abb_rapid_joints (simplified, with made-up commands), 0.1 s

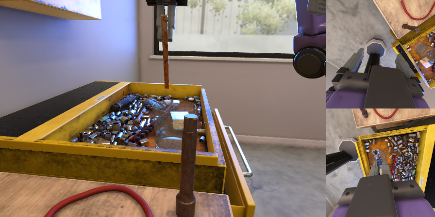R joints 162 2 -27 80 46 -97 -51, 509 -393 325, 12 14 -98, 79 -62 1, 11. L joints 142 -14 39 42 28 -123 79, 526 -27 351, 0 0 -100, 0 -100 0, 94. Torso joints 719. Camera 795 33 307, -53 -80 -30, -84 55 2
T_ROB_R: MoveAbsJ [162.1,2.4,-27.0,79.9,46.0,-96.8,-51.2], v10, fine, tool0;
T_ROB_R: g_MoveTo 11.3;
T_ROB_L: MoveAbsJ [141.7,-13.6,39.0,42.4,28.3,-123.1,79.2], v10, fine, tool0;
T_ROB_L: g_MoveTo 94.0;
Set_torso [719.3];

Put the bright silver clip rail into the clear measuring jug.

T_ROB_R: MoveAbsJ [164.3,0.4,-23.9,83.6,50.1,-93.8,-50.4], v300, fine, tool0;
T_ROB_R: g_MoveTo 0.0;
T_ROB_L: MoveAbsJ [141.7,-13.6,39.0,42.4,28.2,-123.1,79.2], v10, fine, tool0;
